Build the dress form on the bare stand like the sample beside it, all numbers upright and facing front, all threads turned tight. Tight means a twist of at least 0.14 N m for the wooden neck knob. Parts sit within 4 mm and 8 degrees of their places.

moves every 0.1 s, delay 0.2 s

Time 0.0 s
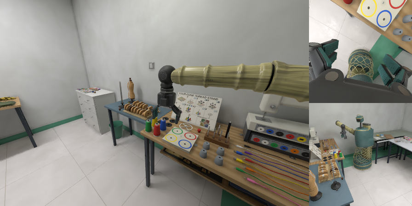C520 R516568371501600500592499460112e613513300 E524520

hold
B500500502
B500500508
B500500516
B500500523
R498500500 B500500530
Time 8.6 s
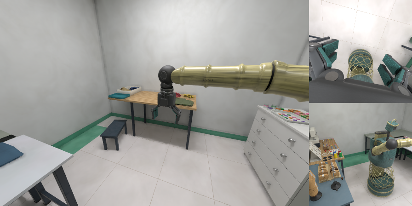C520 R516568371501600499592499460112e613513299 E524520

B500500441
B500500436
R501499499 B500500431
B500500428
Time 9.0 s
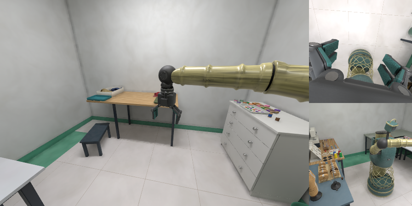C520 R516568371501600499592499460112e613513300 E524520

R500500500 B500500424
R500500500 B500500422
B500500420
B500500418
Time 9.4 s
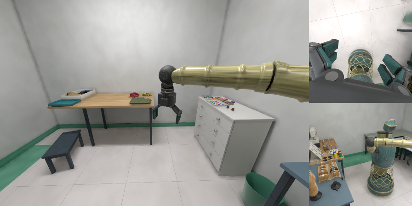C520 R517568371500600499592499460112e613513299 E524520

B500500418
B500500420
B500500423
B500500424
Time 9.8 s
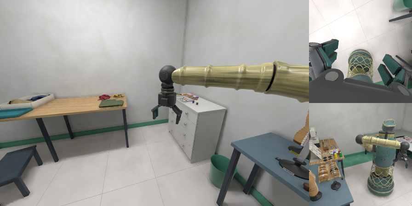C520 R517568371500600499592499460112e613513299 E524520

B500500427
B500500432
B500500437
R499500500 B500500442
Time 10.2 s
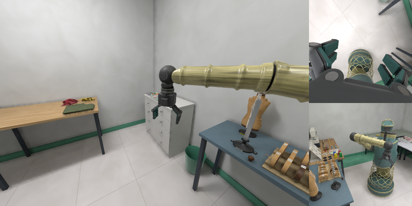C520 R517568371500600499592499460112e613513299 E524520

B500500448
R499500500 B500500456
B500500463
R498500500 B500500471
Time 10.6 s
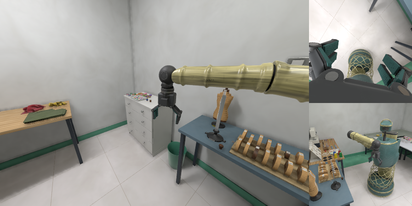C520 R517568371500600500592500460112e613513300 E524520

B500500479
B500500487
R499500500
hold
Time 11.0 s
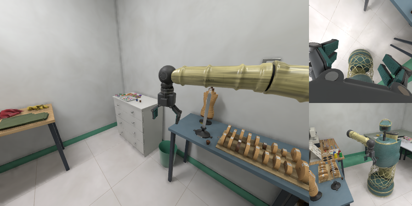C520 R516568371500600500592499460112e613513300 E524520

hold
R500499500 B500500500
R500496500e500497500
R500492500e500492500
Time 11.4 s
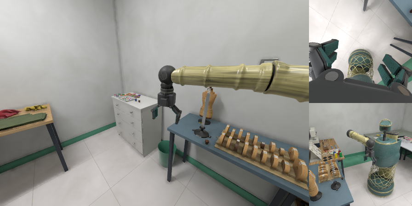C520 R516568371501600500592499460112e613513300 E524520

R500489500e500488500
R500486500e501485500
R500482500e500482500
R499478500e500480500
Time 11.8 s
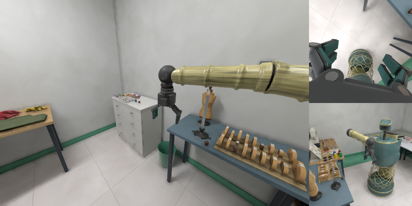C520 R516568371501600500592499460112e613513300 E524520

R499476499e500479499
R500475500e500478499
R500477500e500479499
R500480500e500480500
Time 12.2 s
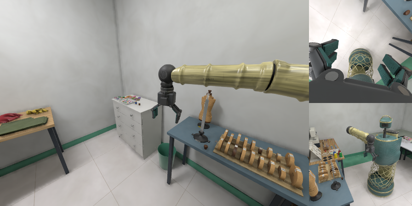C520 R516567371500600500592499460112e613513299 E524520

R500481500e500480500
R500480500e500480500
R500480500e500480500
R500480500e500480500
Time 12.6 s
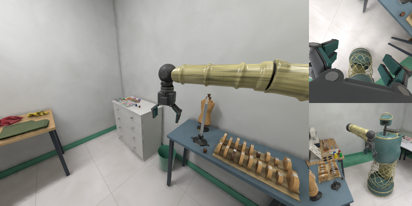C520 R516567371501600500592499460112e613513299 E524520

R499481500e500480500
R499479500e500480500
R500479500e500480500
R500481500e501480500
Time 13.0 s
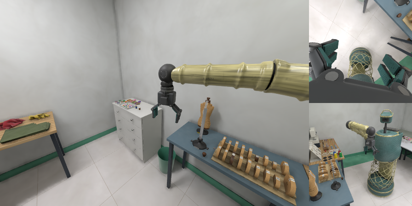C520 R516567371501600500592499460112e613513299 E524520

R500480500e501479500
R500478500e500478500
R500477499e500478499
R499479499e500479500
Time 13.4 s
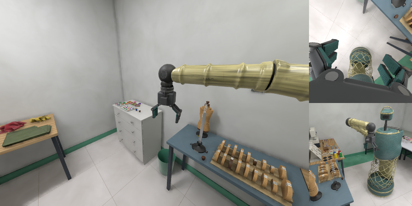C520 R516567371501600500592499460112e613513299 E524520

R499479500e500479500
R500480500e500479500
R500480500e500480500
R500480500e500480500
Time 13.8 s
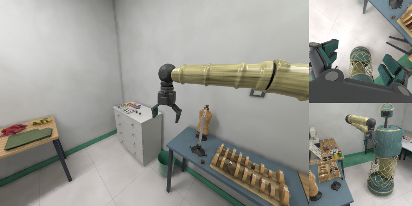C520 R516567371501600500592499460112e613513299 E524520

R500480500e500480500
R499480500e500480500
R499480500e500480500
R500480500e500480500
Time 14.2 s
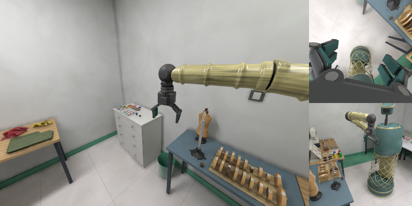C520 R516567371501600500592499460112e613513299 E524520

R500479500e500480500
R500479500e500480500
R500480500e500480500
R500480500e500480500
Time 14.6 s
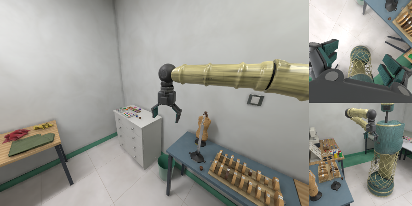C520 R516567371501600500592499460112e613513299 E524520

R499481500e500480500
R499482499e501481500
R500485499e501482501
R500489500e501486501
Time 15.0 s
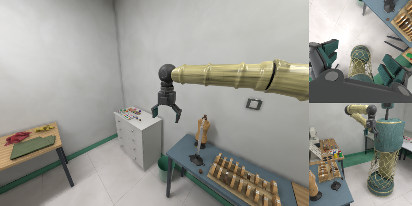C520 R516567371501600500592499460112e613513299 E524520

R500493500e501492501
Re500497500
hold
hold
